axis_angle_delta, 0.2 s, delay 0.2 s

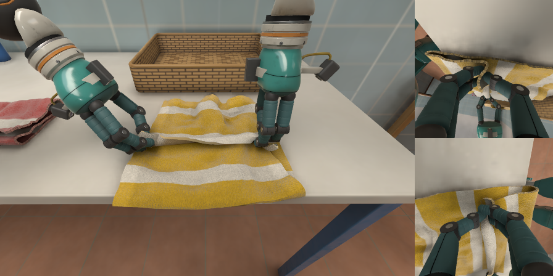R 432 -103 34, -16 -1 -99, -99 0 16, 0, tips 0 -4 142, 12 -2 141, -12 9 146. L 422 111 35, -15 -58 -80, 99 -8 -12, 0, tips 0 6 142, 12 -6 145, -12 -9 145. Base. Head 0 42. Camera 192 0 248, 74 0 -67, 0 -100 0

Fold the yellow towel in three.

right position: -0.1 0.0 0.2; rotation: 0.06 -0.99 -0.16 0.2; thumb: 0.0 1.7 -1.1; index: 0.0 -0.7 -0.3; middle: 0.0 -2.0 -0.9
left position: -0.1 0.0 0.2; rotation: 0.78 -0.54 -0.32 0.3; thumb: 0.0 -1.8 -1.0; index: 0.0 1.5 -0.7; middle: 0.0 1.7 -0.8
base: 0.0 0.0 0.0
